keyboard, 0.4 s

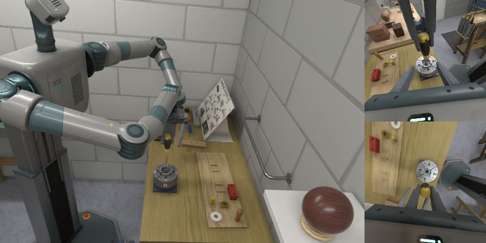R -3 793 1042, 0 100 0, -99 0 -16, 31. L 13 846 1095, -11 61 -78, -99 0 14, 75. Camera 1043, 5 54 84, 100 -8 0

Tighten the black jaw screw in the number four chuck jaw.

R> r8 q5 x10
